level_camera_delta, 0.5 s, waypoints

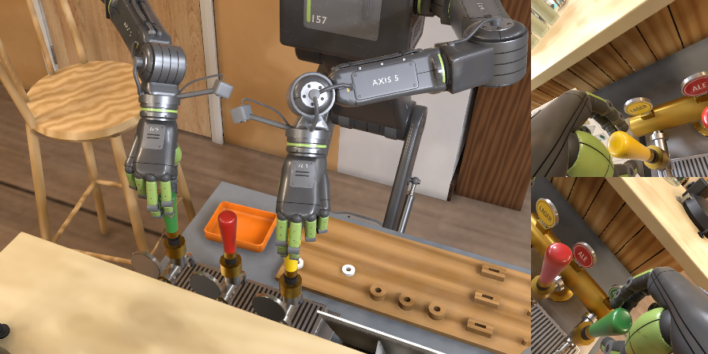R -175 733 804, 0 100 1, -14 1 -99, 34, tips 15 22 125, 24 71 126, 6 71 126, -10 40 66, -22 40 59. L 26 733 712, 0 100 0, 13 0 99, 34, tips 15 -22 124, 23 -71 125, 6 -71 125, -10 -41 66, -21 -39 59. Base. Camera 985, -1 65 76, 100 2 0

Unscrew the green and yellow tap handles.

R501500498499598500499t500500500i500500500m500500500r500500499l501500500 L501501499501597501501t500500500i500500500m500499500r500500499l500500500 B500500500
